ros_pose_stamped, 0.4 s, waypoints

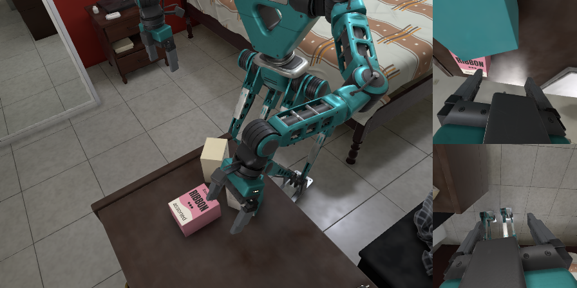R 430 -150 211, 0 0 -100, 0 -100 0, 94. L 661 319 110, 49 -12 -87, 24 97 0, 94. Camera 903 611 749, -44 -52 -73, -69 72 -10
right_pose: {position: {x: 0.4298, y: -0.1498, z: 0.2112}, orientation: {x: 1.000, y: 0.000, z: 0.000, w: 0.000}}
right_gripper: {position: 0.0940}
left_pose: {position: {x: 0.6609, y: 0.3188, z: 0.1099}, orientation: {x: 0.118, y: 0.959, z: -0.032, w: 0.257}}
left_gripper: {position: 0.0938}

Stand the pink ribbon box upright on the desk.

left_pose: {position: {x: 0.6593, y: 0.2254, z: 0.1088}, orientation: {x: 0.122, y: 0.969, z: -0.026, w: 0.215}}
